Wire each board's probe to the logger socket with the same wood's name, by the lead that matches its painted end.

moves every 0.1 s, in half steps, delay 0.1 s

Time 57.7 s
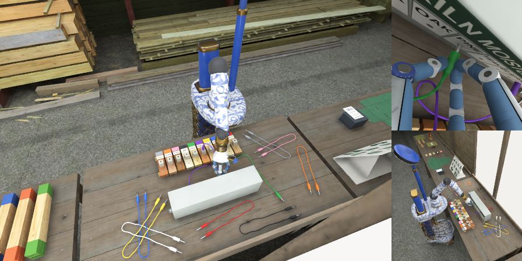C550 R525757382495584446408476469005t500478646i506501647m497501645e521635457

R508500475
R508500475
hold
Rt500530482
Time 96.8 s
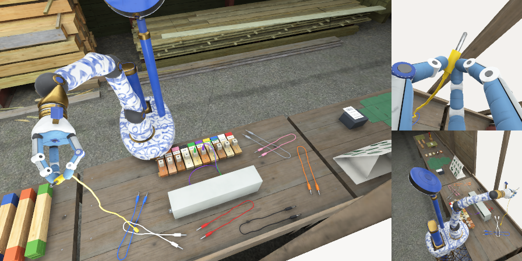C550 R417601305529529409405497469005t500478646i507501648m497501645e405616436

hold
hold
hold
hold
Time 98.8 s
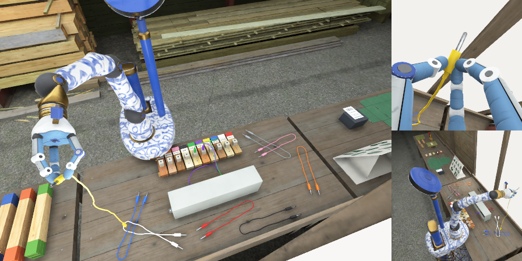C550 R417601305529529409405497469005t500478646i507501648m497501645e405616436

hold
hold
hold
hold
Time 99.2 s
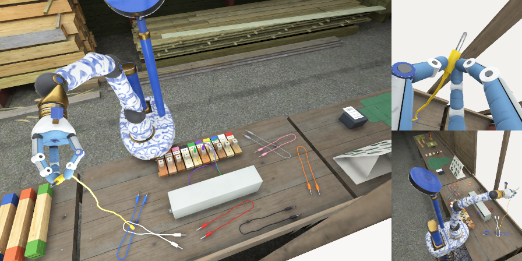C550 R417601305529529409405497469005t500478646i507501648m497501645e405616436

hold
hold
hold
hold
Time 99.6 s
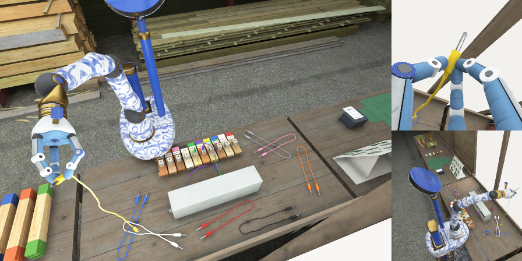C550 R417601305529529409405497469005t500478646i507501648m497501645e405616436

hold
hold
hold
hold
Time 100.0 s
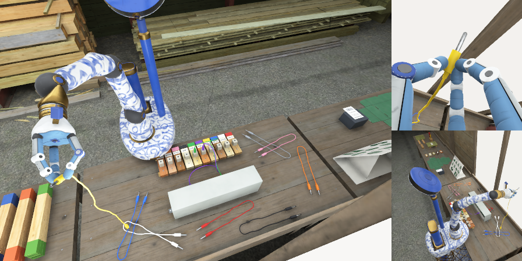C550 R417601305529529409405497469005t500478646i507501648m497501645e405616436

hold
hold
hold
hold
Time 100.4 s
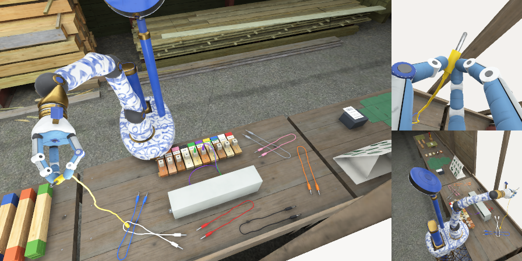C550 R417601305529529409405497469005t500478646i507501648m497501645e405616436

R513512483
R524524468501500498500
R525524466
R517516478
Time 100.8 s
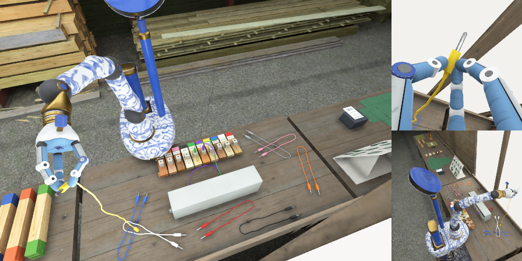C550 R420605300529530409405498469005t500478646i507501648m497501645e405616433

R509506490t500512495i479491486m516491489
Rm515491489
hold
hold
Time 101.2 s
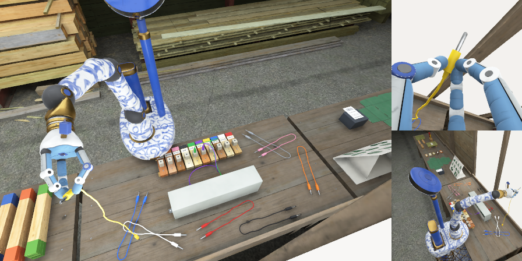C550 R422606298529529409405498469006t500477646i507501648m497501645e405617431

hold
R500500500
B496502500
B490506500
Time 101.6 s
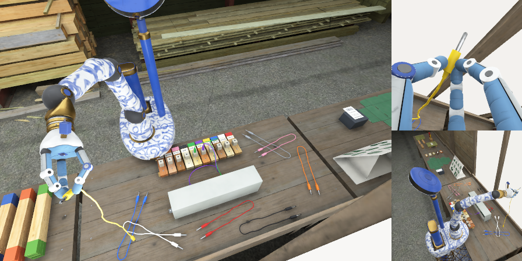C550 R422606298529529409405498469006t500477646i507501648m497501645e405617431

B484511500
B478514500
B473517500
B468520500
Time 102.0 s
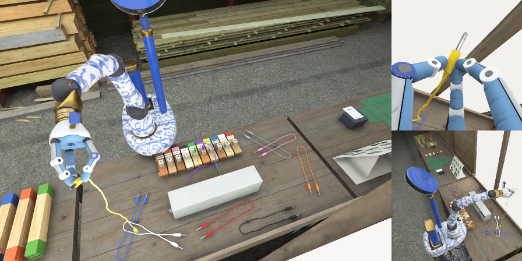C550 R425606307529530409405498469006t500477646i507501648m497501645e407617438

B464523499
B461525499
B460526500
B459526500
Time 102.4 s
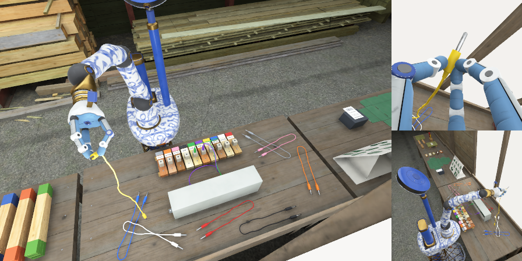C550 R429606326529529409405498469006t500477646i507501648m497501645e412617456

B459526500
B459526499
B462524499
R500500500 B465522500
